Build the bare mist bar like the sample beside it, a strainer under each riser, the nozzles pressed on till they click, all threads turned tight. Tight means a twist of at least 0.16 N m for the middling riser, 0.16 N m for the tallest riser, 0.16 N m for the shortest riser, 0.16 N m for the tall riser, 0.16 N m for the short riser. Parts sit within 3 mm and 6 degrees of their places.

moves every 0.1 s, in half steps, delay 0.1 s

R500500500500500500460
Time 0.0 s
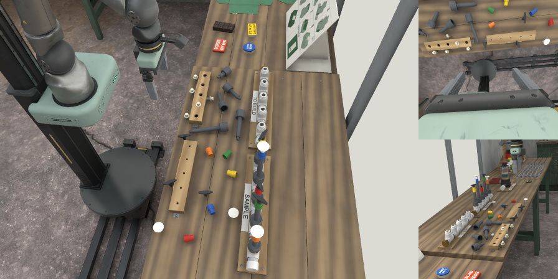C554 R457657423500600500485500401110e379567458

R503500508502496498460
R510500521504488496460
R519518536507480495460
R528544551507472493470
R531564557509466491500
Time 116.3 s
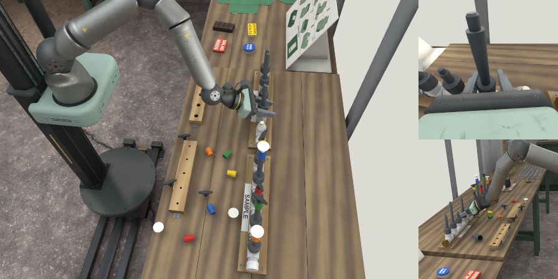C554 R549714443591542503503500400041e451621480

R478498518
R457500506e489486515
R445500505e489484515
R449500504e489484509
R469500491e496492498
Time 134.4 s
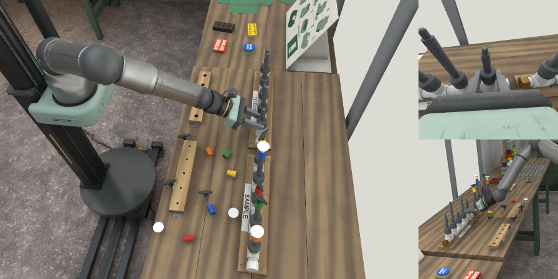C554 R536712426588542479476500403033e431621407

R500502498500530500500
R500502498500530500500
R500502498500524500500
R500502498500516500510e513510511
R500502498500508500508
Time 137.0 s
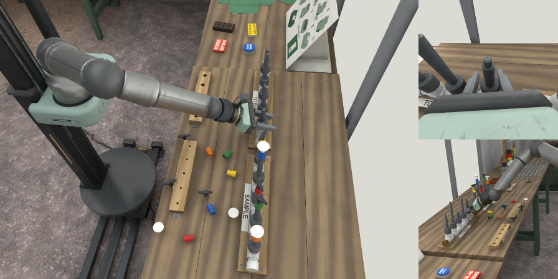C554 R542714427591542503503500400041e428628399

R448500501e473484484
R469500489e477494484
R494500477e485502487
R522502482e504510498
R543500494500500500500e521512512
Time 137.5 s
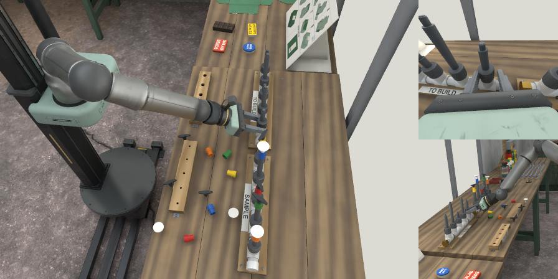C554 R537714425590542504504500400041e424627396

R555500495
R552500499
R533500509
R508498519
R479498516
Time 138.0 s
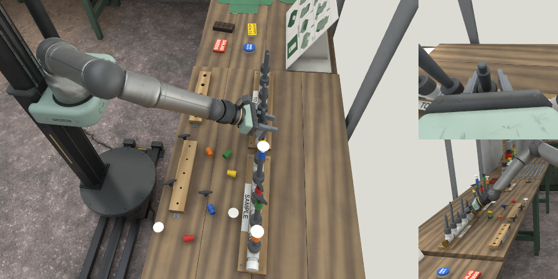C554 R547714428591542503504500400041e430629401

R457500504
R446500503
R448500501
R467500489
R494500479
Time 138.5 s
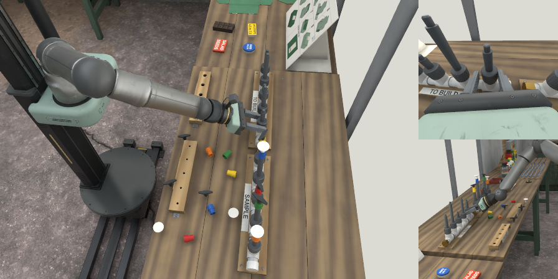C554 R535714427591542503503500400041e424625397

R524500482
R543500494
R555500495
R553500497e527522514
R533500509e521514514
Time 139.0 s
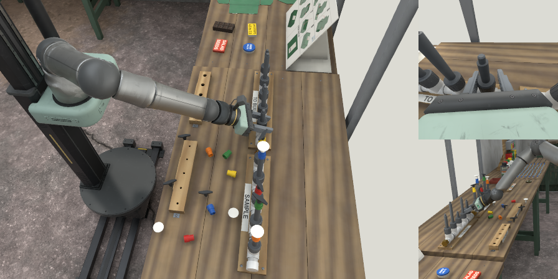C554 R545714426590543504504500400041e429629399

R508498519e513498513
R480498518e496488502
R457500504e481486488
R444500503
R448500501
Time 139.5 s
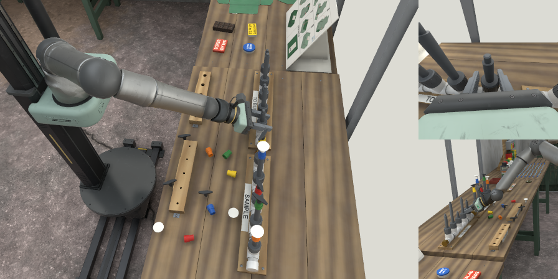C554 R539714427591542503503500400041e426627398

R469500489
R494500479
R522502482
R543502494
R555500495
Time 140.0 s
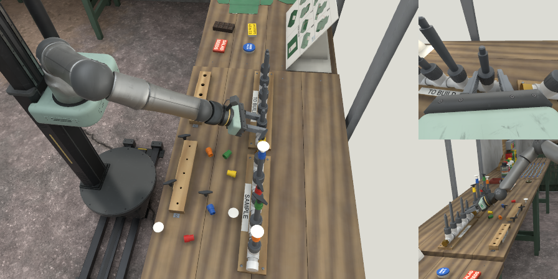C554 R540714426590542504504500400041e425627397

R553500497
R533500509
R508498519
R479498516
R455500504
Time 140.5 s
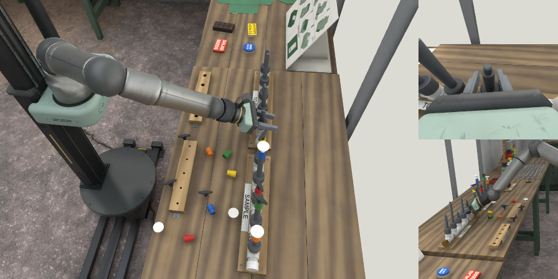C554 R546714428591542503503500400041e430628401

R446500503e470488477
R448500501e470494475
R469500489e477496482
R494500479e487502487
R522502482e504510498
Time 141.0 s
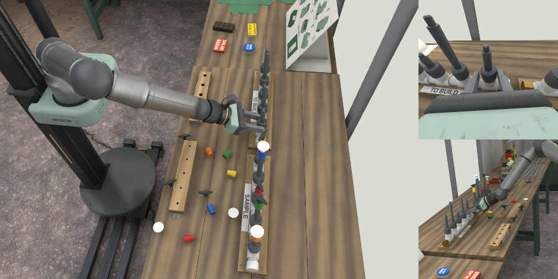C554 R536714425591542503503500400041e423626396

R543502494
R557500495
R554500497
R535500509
R510500519
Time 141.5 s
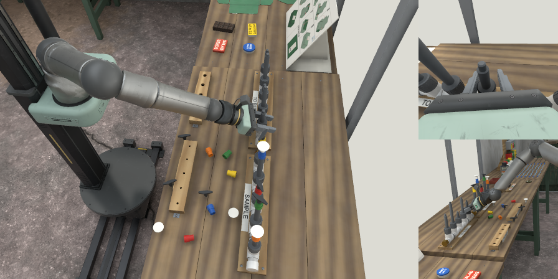C554 R546714426590542503504500400041e430629400

R480500516
R455500504
R444500503
R446500501
R470500497
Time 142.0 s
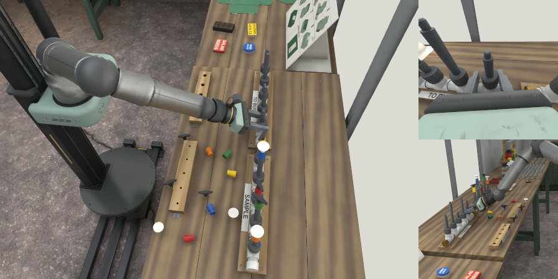C554 R538714427591542503503500400041e427626399

R493500491
hold
hold
R500500498
R502500498500500500485
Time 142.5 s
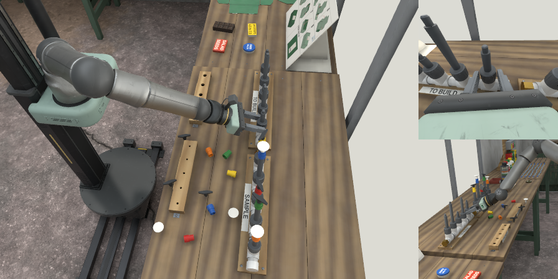C554 R536714426591542503503500400041e424625397

hold
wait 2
R500500500500504500492
R500500500500512500500
R500500498500524500500
R500500498500534500500e534484543
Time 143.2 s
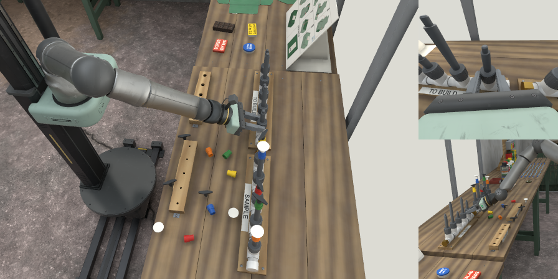C554 R536714426591542499500500400033e427624401

R500500498500540500500
R498500498500542498500
R500500498500542498500
R500500496500540500500
R500500498500536500500
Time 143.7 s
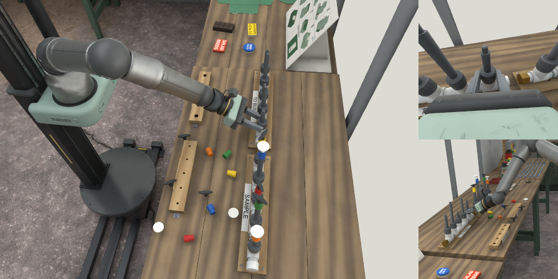C554 R536714426586542470467500406034e436621413

R502500498500530500500
R502500496500518500500
R502500496500510500500
hold
hold
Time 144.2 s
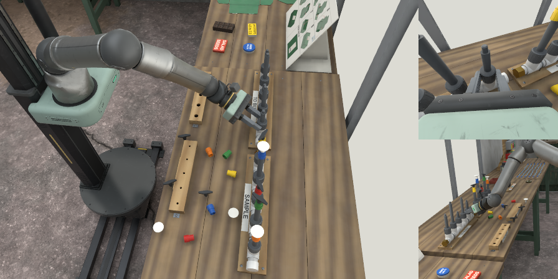C554 R536714426579542456452500412032e439622417

R502500498500506500512
hold
hold
hold
R498498500
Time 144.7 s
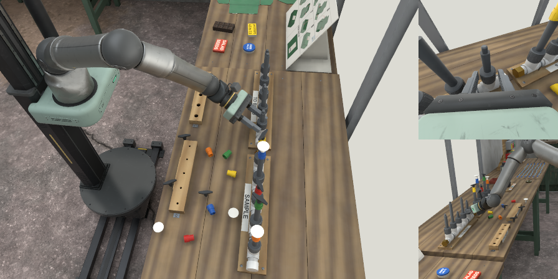C554 R536714426578542455450500413044e440622418

R492494503
R485488509
R477480514e486480497
R467476515504502502500
R459478508515506509500
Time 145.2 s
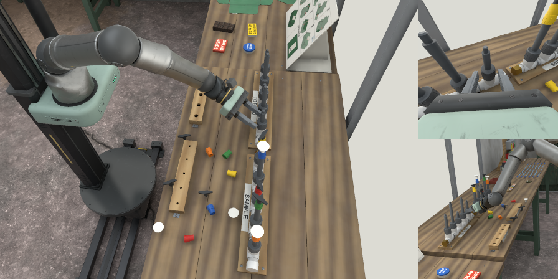C554 R532711428578543455450500414044e438619418

R454486502525510516500
R449494491526514518500
R449502485528514519489
R449506482528516521500e460470480
R450508478526516520500
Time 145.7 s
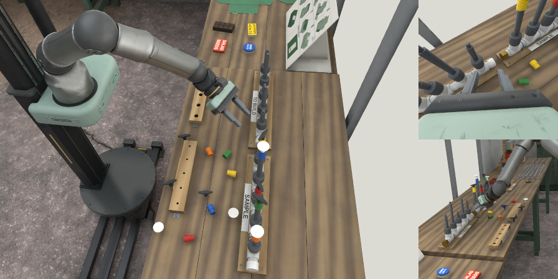C554 R519708427565563459439511421034e428607416

R450512476524516520500
R452514474524518520500
R452514474524520522500
R452516474524520522500e475494482
R454520474522520522500e478504474
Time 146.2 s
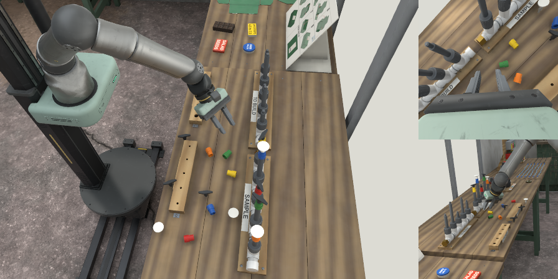C554 R504712419542585468423515438033e418601411

R454522474520520522500e482510472
R456524476520522524500
R456530476520522524500
R462536477518522524500
R467538483516522523500
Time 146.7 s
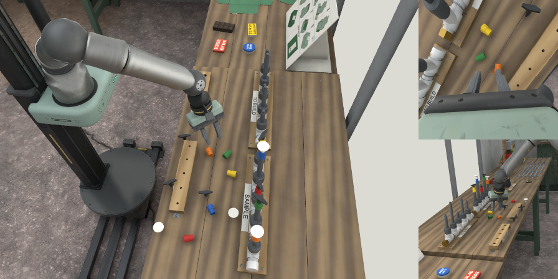C554 R493719413520596478411509456033e414604405

R479534490512518519500
R488526495509512513500
R494514497505506508500
hold
hold
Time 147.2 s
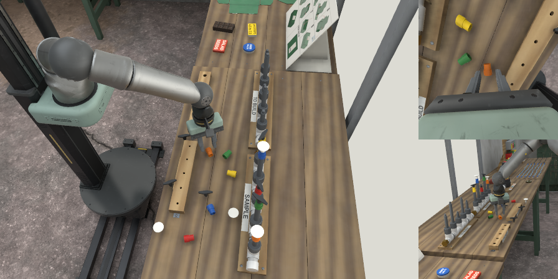C554 R488725411504599486406500467033e416613399

hold
R502518502498500498500
R504534502
R504532500
R500520498
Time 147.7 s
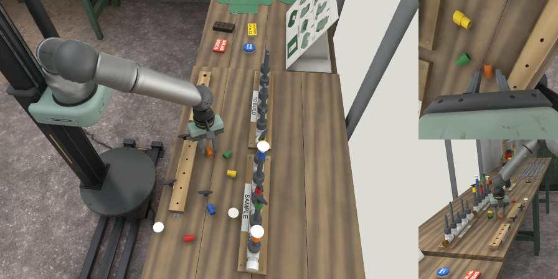C554 R489730412505599485406500467033e418614399

R500510500
R500506500
hold
hold
R500500500500502500467
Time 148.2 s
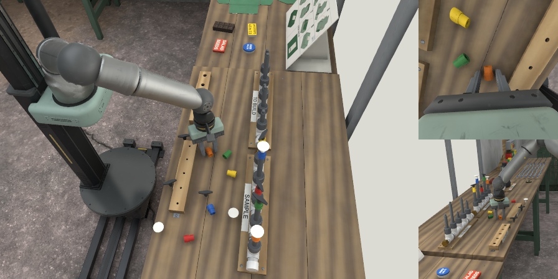C554 R489732411505599485406500467033e420616399

hold
R500500500500500500500
hold
R500498500
R500486500
R502472500498498498500
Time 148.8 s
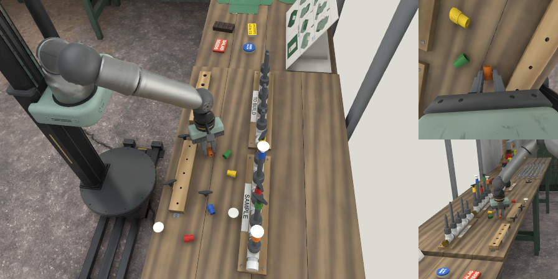C554 R489732411505599485405500468020e419615399

R510460501489496489500
R518456502477492482500
R526456504472490479500
R532458505472492477500e508462547
R536460507472492477500e510472543
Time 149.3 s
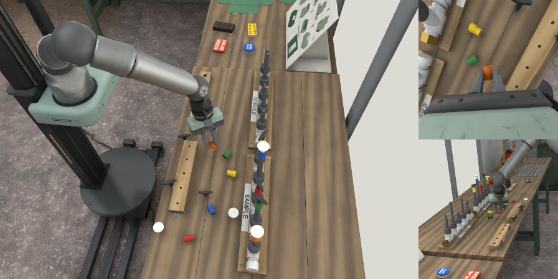C554 R492722412517594472408506462020e419606407

R538462507472490479500
R537462509470490479500
R538462507470492479500
R539464509470492479500
R539464509470492479500
